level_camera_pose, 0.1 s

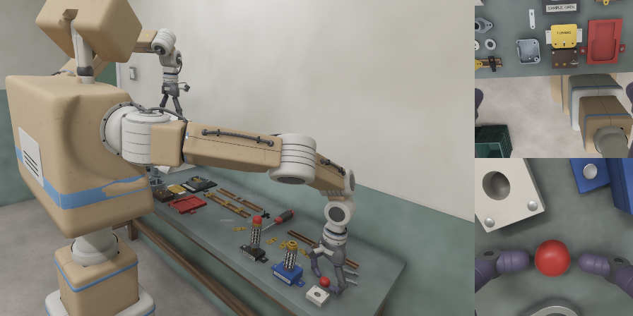R 287 571 648, 0 100 0, -39 0 92, 39, tips 0 -28 130, 0 28 130. L -254 241 1154, 0 100 0, 72 0 -70, 126, tips 0 75 146, 0 -74 147. Base. Camera 569, 2 32 95, 100 -7 0
R572643412500600500461500592039t500500500i500500500 L436560538500600500572500430126t500500500i500500500 B500500500

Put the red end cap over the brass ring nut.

R572643412500600500461500592029t500506500i500495500 L436560539
